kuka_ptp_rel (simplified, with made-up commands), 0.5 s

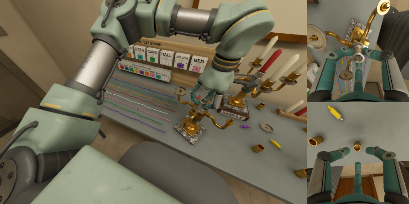R joints 111 77 -107 107 -121 112 -61, 409 -460 93, 1 0 -100, -59 -81 0, 45, tips 0 -31 146, 26 15 147, -27 15 147. L joints 116 11 -94 99 -98 105 -93, 417 -24 208, 0 0 -100, -84 -55 0, 22, tips 0 19 145, 14 -12 144, -18 -8 144. Torso joints 324. Base. Camera 97 31 498, 61 30 -73, 44 -90 0

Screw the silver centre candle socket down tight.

L: PTP_REL {A1 0.33, A2 -0.04, A3 -0.35, A4 0.03, A5 0.49, A6 -0.46, A7 -14.59}
L: GRIP(32.6)
L: SET_index({index_x 0.2, index_y 1.0, index_z 0.1})
